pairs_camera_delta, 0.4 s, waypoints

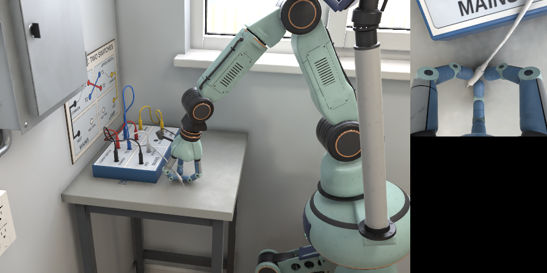R -76 125 1279, -22 84 50, 79 -15 60, 16, tips 0 -18 133, 15 9 132, -11 7 133. Base. Camera 1465, 1 -90 -43

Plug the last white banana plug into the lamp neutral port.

position x=+0 y=+0 z=-1 rotation rx=+0.0 ry=-0.1 rz=-0.4 grip=-16 thumb thumb_x=+0 thumb_y=+9 thumb_z=-5 index index_x=-10 index_y=-6 index_z=-6 middle middle_x=+9 middle_y=-6 middle_z=-7
